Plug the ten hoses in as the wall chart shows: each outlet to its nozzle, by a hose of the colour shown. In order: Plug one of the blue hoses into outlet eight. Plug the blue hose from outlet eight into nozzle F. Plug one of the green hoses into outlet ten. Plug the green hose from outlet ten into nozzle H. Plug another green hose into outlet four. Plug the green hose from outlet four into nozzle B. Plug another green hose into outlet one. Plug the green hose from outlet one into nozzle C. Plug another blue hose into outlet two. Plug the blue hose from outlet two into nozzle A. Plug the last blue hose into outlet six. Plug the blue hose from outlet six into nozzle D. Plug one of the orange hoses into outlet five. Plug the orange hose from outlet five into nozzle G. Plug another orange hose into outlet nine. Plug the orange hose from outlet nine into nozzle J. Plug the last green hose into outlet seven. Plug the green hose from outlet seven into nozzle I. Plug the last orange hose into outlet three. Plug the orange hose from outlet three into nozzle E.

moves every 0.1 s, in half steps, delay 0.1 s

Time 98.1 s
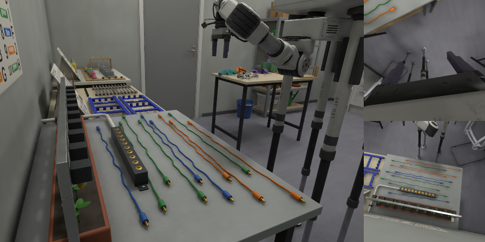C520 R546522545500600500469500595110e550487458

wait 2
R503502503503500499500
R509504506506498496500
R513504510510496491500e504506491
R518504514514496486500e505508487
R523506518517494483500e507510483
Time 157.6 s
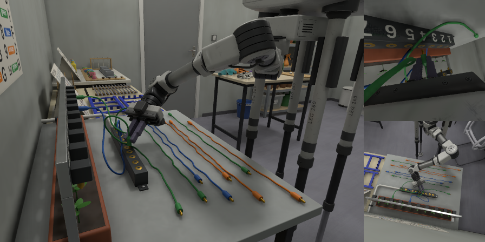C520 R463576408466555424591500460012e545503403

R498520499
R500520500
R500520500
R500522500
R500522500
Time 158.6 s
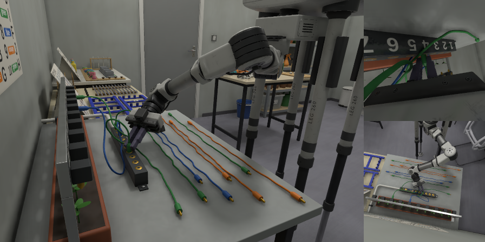C520 R463582408466553422592500460012e543507403

hold
hold
R500504500503500499500
R500502500504502497510
R500502500504502497509
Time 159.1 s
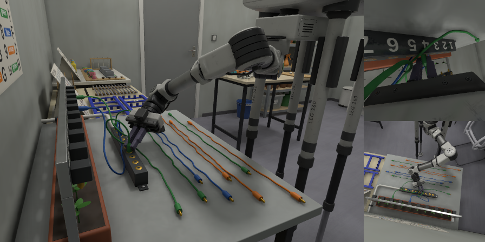C520 R463582408466552422592500460012e543507403

hold
R500502500503500499500
hold
R500500500
R503496504
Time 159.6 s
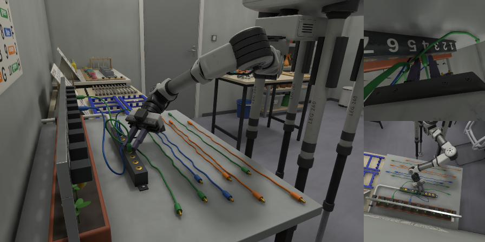C520 R463582408466554423591500459021e544507402

R507482517
R515462532502498501505
R523440543506490510500
R527428540512476521500
R524434519522458537500
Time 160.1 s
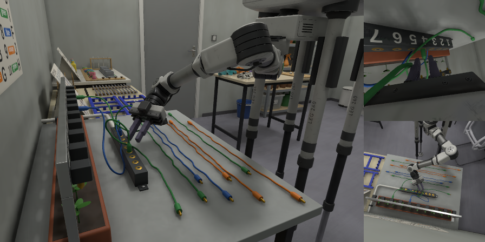C520 R466575414466555424592503461021e545504403

R520448496531444551500e526512484
R517458479535436560500e529500487
R515458478534432562500e526482493
R516456481532432561500e524476496
R516456481531430560500e522470500
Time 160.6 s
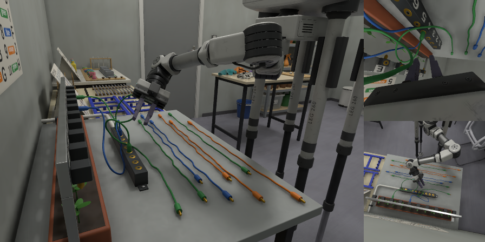C520 R471561414477562425588547512026e551503400

R517456479527428558500e521480497
R517458479524426556500e517474502
R518464478522424555500e513486500
R520470474518422554500e516484499
R525480468515422554500e519488498
